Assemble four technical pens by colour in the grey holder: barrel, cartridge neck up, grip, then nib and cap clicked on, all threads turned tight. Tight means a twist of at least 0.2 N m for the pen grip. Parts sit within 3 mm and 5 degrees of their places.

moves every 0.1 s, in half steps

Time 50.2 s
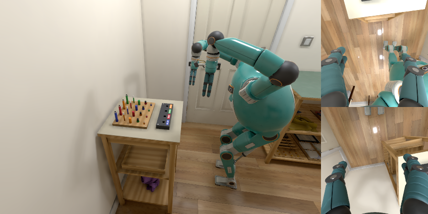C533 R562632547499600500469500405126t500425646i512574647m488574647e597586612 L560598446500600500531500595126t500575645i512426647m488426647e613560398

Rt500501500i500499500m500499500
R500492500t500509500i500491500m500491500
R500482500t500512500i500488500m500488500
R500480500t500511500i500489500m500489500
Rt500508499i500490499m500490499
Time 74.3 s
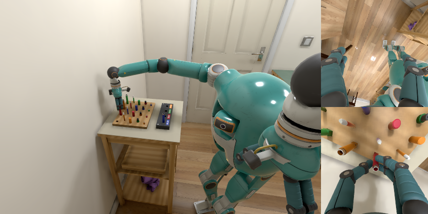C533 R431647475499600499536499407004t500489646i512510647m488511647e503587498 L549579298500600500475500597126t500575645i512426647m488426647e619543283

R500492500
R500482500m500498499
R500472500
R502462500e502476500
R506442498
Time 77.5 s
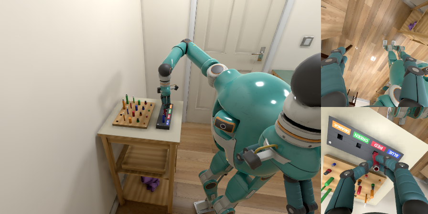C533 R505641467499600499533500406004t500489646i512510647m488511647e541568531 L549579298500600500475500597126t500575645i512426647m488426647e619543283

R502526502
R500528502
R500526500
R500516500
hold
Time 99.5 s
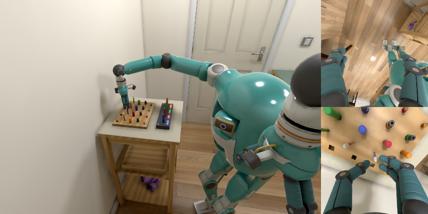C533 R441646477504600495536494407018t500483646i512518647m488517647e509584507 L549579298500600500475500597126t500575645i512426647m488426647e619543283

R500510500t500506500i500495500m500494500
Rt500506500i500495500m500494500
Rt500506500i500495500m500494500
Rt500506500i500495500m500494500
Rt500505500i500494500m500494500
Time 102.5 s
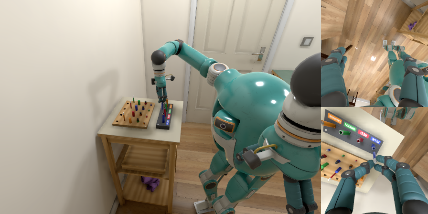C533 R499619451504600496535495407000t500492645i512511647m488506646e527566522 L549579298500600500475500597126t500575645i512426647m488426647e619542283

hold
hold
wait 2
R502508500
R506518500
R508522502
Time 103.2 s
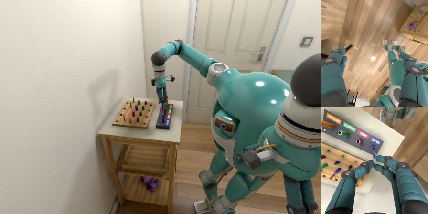C533 R500621451504600496535495407000t500492645i512511647m488506646e527567522 L549579298500600500475500597126t500575645i512426647m488426647e619542283

R508522502
R506524502
R504524502
R502514500
R500506500
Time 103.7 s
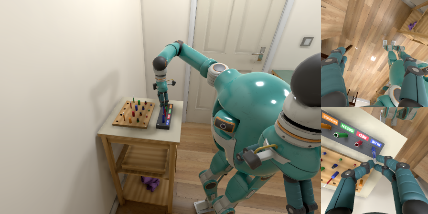C533 R501627452504600496535495407000t500492645i512511647m488506646e527568523 L549579298500600500475500597126t500575645i512426647m488426647e619542283

hold
hold
hold
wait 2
R498512500
R496528498
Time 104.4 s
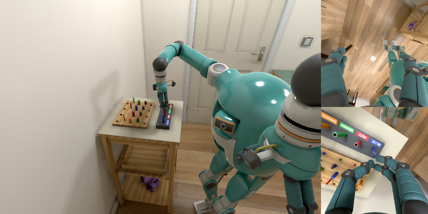C533 R501629452504600496535495407000t500492645i512511647m488506646e527569523 L549579298500600500475500597126t500575645i512426647m488426647e619542283

R498544498
R500552500
R502552500
R502544500
R502526500
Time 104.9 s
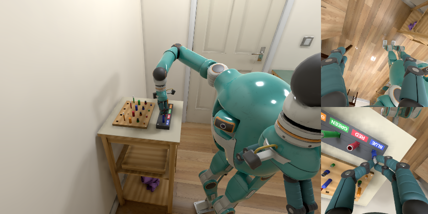C533 R501641451504600496535495407000t500492645i512511647m488506646e525573523 L549579298500600500475500597126t500575645i512426647m488426647e619542283

hold
R500504502
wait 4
R500504500t500501500i500498500
Rt500499500i500499500
Rt500498500i500502500m500502500
Rt500497500i500503500m500503500
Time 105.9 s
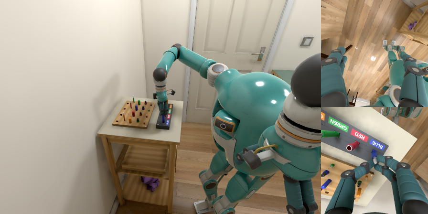C533 R501641451504600496535494407001t500492645i512513647m488506646e525573523 L549579298500600500475500597126t500575645i512426647m488426647e619542283

Rt500496500i500504500m500505500
Rt500491500i500508500m500510500
Rt500486500i500511500m500515500
Ri500507499
Ri500503499
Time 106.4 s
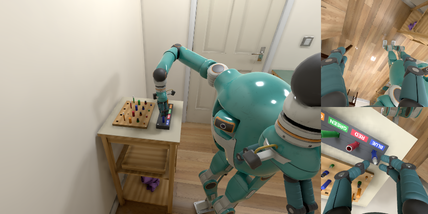C533 R501642451504600496535494407026t500478645i512523647m488520646e525573523 L549579298500600500475500597126t500575645i512426647m488426647e619542283

Ri500501500
hold
hold
hold
Ri500499500
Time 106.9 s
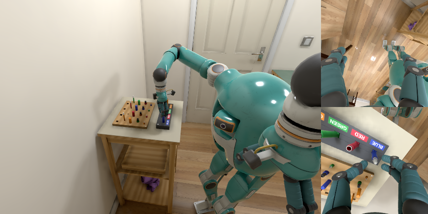C533 R501642451504600496535494407031t500476645i512524647m488523646e525573523 L549579298500600500475500597126t500575645i512426647m488426647e619542283

R500492500
R500478500e504484500
R494466506
R479458515
R459460530
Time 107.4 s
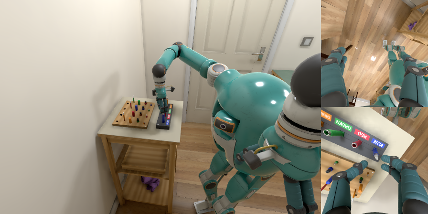C533 R499635453504600496535495407030t500476645i512523647m488523646e527570523 L549579298500600500475500597126t500575645i512426647m488426647e619543283

R438476547
R423492559
R419502562
R417504562
R417504562
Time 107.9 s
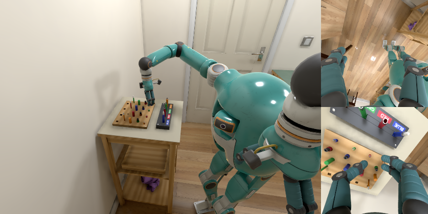C533 R479632468504600495535494407030t500476645i512523647m488523646e528571525 L549579298500600500475500597126t500575645i512426647m488426647e619543283

R417506562
R417506564
R419506562
R417504562
R419510558e467512470
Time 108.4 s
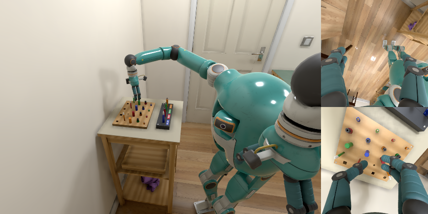C533 R457633485505600495535493407030t500476645i512523647m488523646e521575520 L549579298500600500475500597126t500575645i512426647m488426647e619543283

R425520555
R442530543
R469538525
R487532511
R496516504
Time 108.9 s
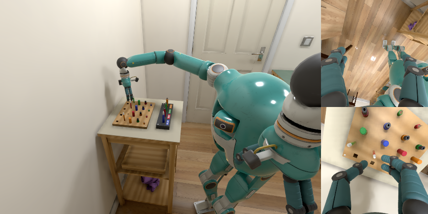C533 R444641494504600495535494407030t500476645i512523647m488523646e515580514 L549579298500600500475500597126t500575645i512426647m488426647e619543283

hold
R500502498
hold
hold
hold
hold
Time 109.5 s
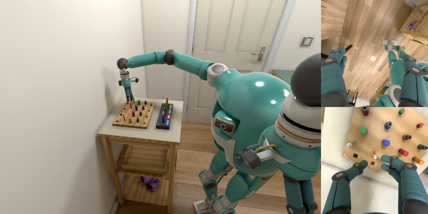C533 R444641494504600495535494407030t500476645i512523647m488523646e515580514 L549579298500600500475500597126t500575645i512426647m488426647e619543283

R500508500t500504500i500495500m500496500
R502516500
R502526500500498500500t500504500i500495500
R500528500t500504500i500495500m500496500
R500520500t500504500i500495500m500496500
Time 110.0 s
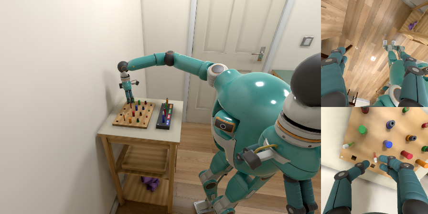C533 R444647494504600495536494407020t500481645i512517647m488518646e514582514 L549579298500600500475500597126t500575645i512426647m488426647e619543283

R500508500t500504500i500495500m500496500
Rt500504500i500495500m500496500
R500502500t500504500i500495500m500496500
Rt500504500i500495500m500496500
Rt500504500i500495500m500496500
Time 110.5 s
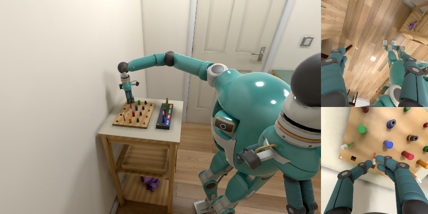C533 R444647494504600495536494407007t500487645i512510647m488513646e514582514 L549579298500600500475500597126t500575645i512426647m488426647e619543283

Rt500504500i500495500m500496500
Rt500504500i500495500m500496500
Rt500499500i500500499m500496500
R500498500i500500499m500496500
R500492500m500496500
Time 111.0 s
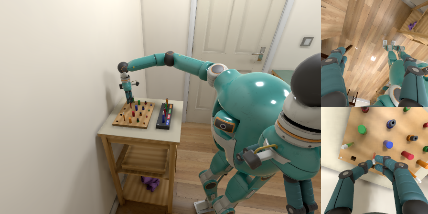C533 R444647494504600495536494407003t500487646i512509647m488507646e514582514 L549579298500600500475500597126t500575645i512426647m488426647e619543283

R500482500t500502500i500498500m500500499
R500470498t500503499i500497499
R506460496m500501500
R523444489
R543434478
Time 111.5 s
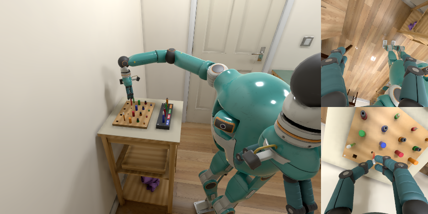C533 R448636492504600495536494407002t500489645i512508647m488507646e516578516 L549579298500600500475500597126t500575645i512426647m488426647e619543283

R566438467
R584452460
R592462454
R594466452
R592466454
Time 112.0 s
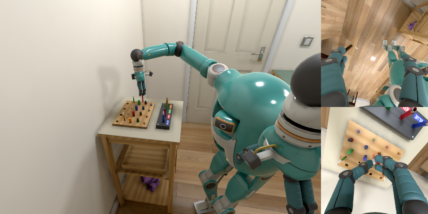C533 R471624481503600496536495407002t500489645i512508647m488507646e529570525 L549579298500600500475500597126t500575645i512426647m488426647e619543283

R594466452
R592468452
R594468452
R590474456
R584482458498502498500
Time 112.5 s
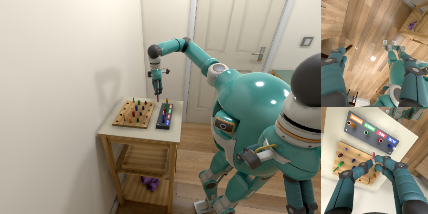C533 R496617469503600496536495407002t500489645i512508647m488507646e539565530 L549579298500600500475500597126t500575645i512426647m488426647e619543283

R557502471
R529520485
R510520494
hold
hold
R500500500
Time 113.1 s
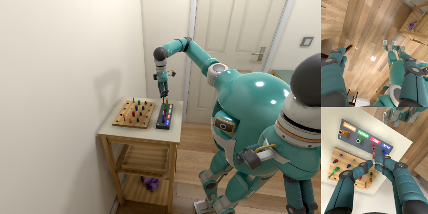C533 R502619466504600495535494407002t500489645i512508647m488507646e541564530 L549579298500600500475500597126t500575645i512426647m488426647e619543283

hold
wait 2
R502508500
R506518502
R510522502
R510524502
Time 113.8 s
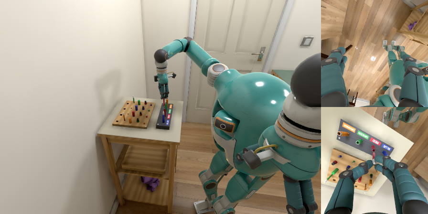C533 R503623466504600495535494407002t500489645i512508647m488507646e542565531 L549579298500600500475500597126t500575645i512426647m488426647e619543283

R506524500
R504524502
R502516500
hold
hold
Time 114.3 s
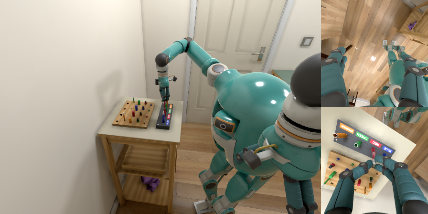C533 R504627466504600495535494407002t500489645i512508647m488507646e542565531 L549579298500600500475500597126t500575645i512426647m488426647e619543283

R500500500
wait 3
R500514500
R502528498
R502544498
R502550500
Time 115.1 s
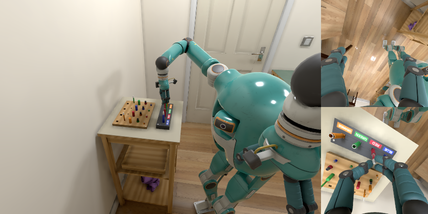C533 R504633466504600495535494407002t500489645i512508647m488507646e542566531 L549579298500600500475500597126t500575645i512426647m488426647e619543283

R500550502
R500542500
R500526500
hold
R500504500
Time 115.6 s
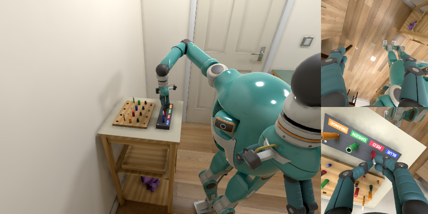C533 R504641466504600495535494407002t500489645i512508646m488507646e540568531 L549579298500600500475500597126t500575645i512426647m488426647e619543283

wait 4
Rt500501500i500498500
Rt500501500i500499500
Rt500498500i500502500m500502500
Rt500497500i500503500m500503500
Rt500496500i500504500m500505500
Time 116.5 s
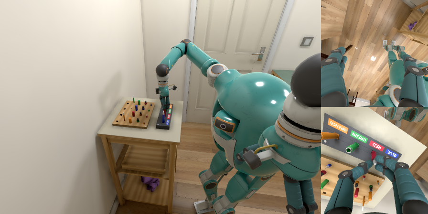C533 R504642466504600495535494407005t500487645i512510647m488508646e540568531 L549579298500600500475500597126t500575645i512426647m488426647e619543283

Rt500491500i500510500m500510500
Rt500489500i500512500m500513500
Rt500492500
hold
hold
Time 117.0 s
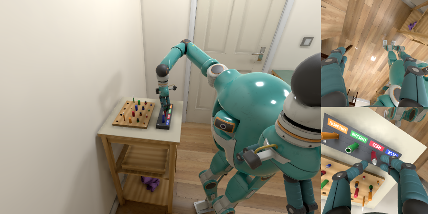C533 R504642466504600495535494407029t500476645i512522647m488522646e540568531 L549579298500600500475500597126t500575645i512426647m488426647e619543283

hold
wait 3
R500492500
R500478500m500501501
R492464506
R477456519m500501500
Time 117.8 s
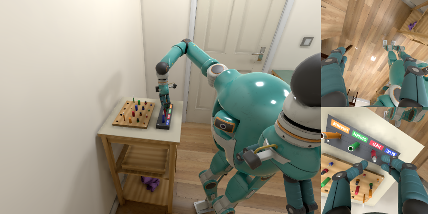C533 R503637466504600495535494407030t500476645i512523647m488523647e541567531 L549579298500600500475500597126t500575645i512426647m488426647e619543283

R456462536
R436478551
R421492562
R417502564
R419506564e478508491
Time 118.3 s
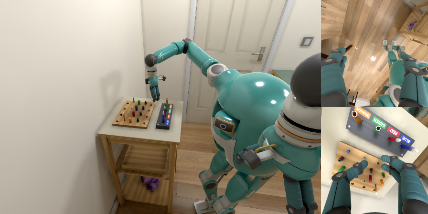C533 R486632480504600495535493407030t500476645i512523647m488524646e541567531 L549579298500600500475500597126t500575645i512426647m488426647e619543283

R417504566e474508489
R417502566e471510487
R419506566e465514482
R419506564
R419506564
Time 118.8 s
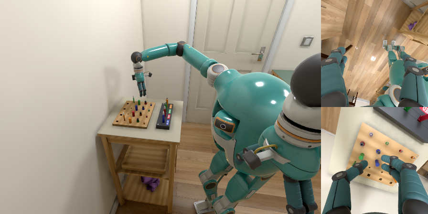C533 R464633498505600494535493407030t500476645i512523647m488524646e531571527 L549579298500600500475500597126t500575645i512426647m488426647e619543283

R421508562502500502500
R425522559
R442532547
R467538527
R487532511
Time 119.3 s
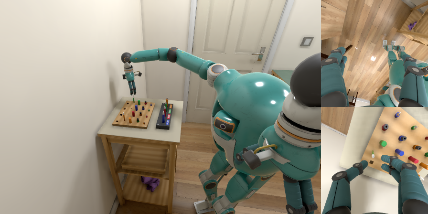C533 R447639511504600494535493407030t500476645i512523647m488524646e520578519 L549579298500600500475500597126t500575645i512426647m488426647e619543283

R498518504
hold
hold
hold
hold
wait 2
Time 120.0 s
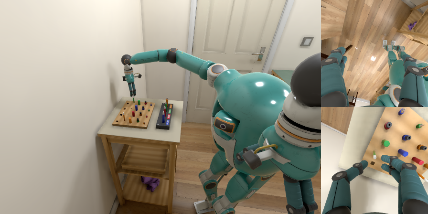C533 R447641511504600495535494407030t500476645i512523647m488524646e519579519 L549579298500600500475500597126t500575645i512426647m488426647e619543283

R498510500t500504500i500495500m500496500
R498518500
R500526500t500504500i500495500m500496500
R500528500t500504500i500494500m500496500
R500520500t500504500i500495500m500496500
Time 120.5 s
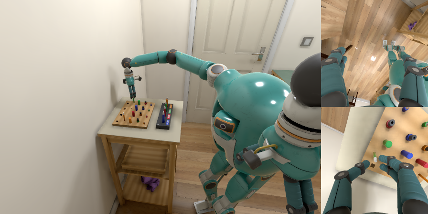C533 R447647511504600495535494407019t500481645i512517647m488519646e519581519 L549579298500600500475500597126t500575645i512426647m488426647e619543283

R500510500t500504500i500494500m500496500
Rt500504500i500494499m500496500
Rt500504500i500494499m500496500
Rt500504500i500495500m500496500
Rt500504500i500496500m500496500
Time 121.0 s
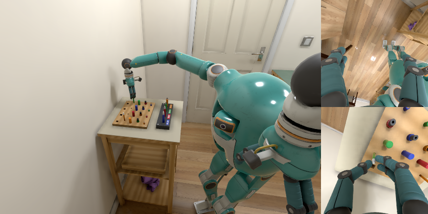C533 R447648511504600495535494407007t500487645i512509646m488513646e519581519 L549579298500600500475500597126t500575645i512426647m488426647e619543283

Rt500504500i500496500m500496500
Rt500502500i500498500m500496500
Rt500499500i500500499m500495500
R500498500m500495500
R500492500m500495500
